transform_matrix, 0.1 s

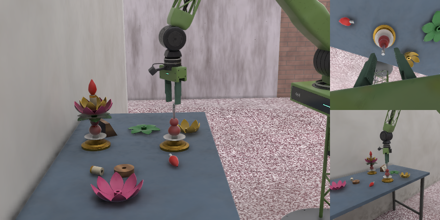R 744 -17 937, 0 1 -100, 35 -94 -1, 46. Base. Camera 1171 1495 1333, -24 -93 -26, -97 26 -2
matrix: 0.936 0.351 0.001 0.744 0.351 -0.936 0.007 -0.017 0.003 -0.006 -1.000 0.937; gripper: 0.046
base: 0.000 0.000 0.000

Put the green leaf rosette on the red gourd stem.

matrix: 0.952 0.306 0.002 0.750 0.306 -0.952 0.007 -0.038 0.004 -0.006 -1.000 0.963
